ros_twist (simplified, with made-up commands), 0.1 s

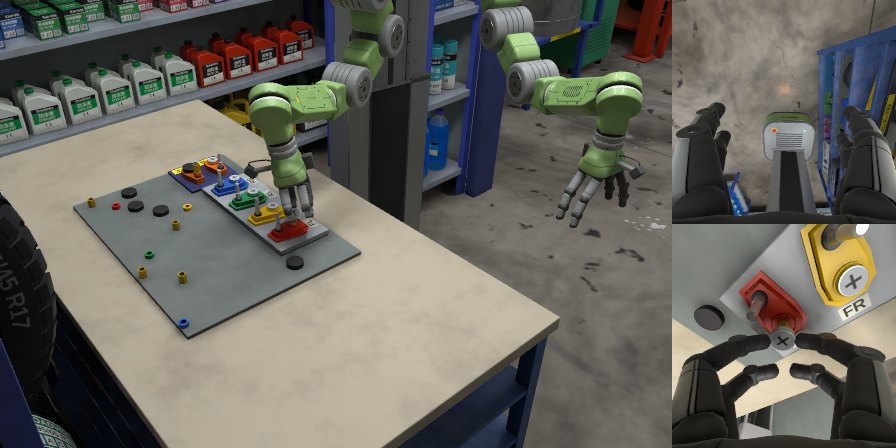R 281 -469 69, 10 19 -98, -88 48 1, 23, tips 18 -20 131, 18 19 131, -18 13 130, -18 -14 130. L 601 57 76, 0 0 -100, 0 -100 0, 126, tips 18 74 147, 18 -74 147, -18 -74 147, -18 74 147. Base. Camera 1335 -1005 826, -72 42 -55, 51 86 -1

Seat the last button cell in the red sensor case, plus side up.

right_twist: {linear: {x: -0.004, y: 0.003, z: -0.012}, angular: {x: 0.00, y: 0.00, z: 0.00}}
right_gripper: {position: 0.019}
right_thumb: {thumb_x: 0.000, thumb_y: 0.000, thumb_z: 0.000}
right_index: {index_x: 0.000, index_y: 0.000, index_z: 0.000}
right_middle: {middle_x: 0.000, middle_y: 0.000, middle_z: 0.000}
right_ring: {ring_x: 0.000, ring_y: 0.000, ring_z: 0.000}
left_twist: {linear: {x: 0.000, y: 0.000, z: 0.000}, angular: {x: 0.00, y: 0.00, z: 0.00}}
left_gripper: {position: 0.126}
left_thumb: {thumb_x: 0.000, thumb_y: 0.000, thumb_z: 0.000}
left_index: {index_x: 0.000, index_y: 0.000, index_z: 0.000}
left_middle: {middle_x: 0.000, middle_y: 0.000, middle_z: 0.000}
left_ring: {ring_x: 0.000, ring_y: 0.000, ring_z: 0.000}
cmd_vel: {linear: {x: 0.000, y: 0.000}, angular: {z: 0.00}}
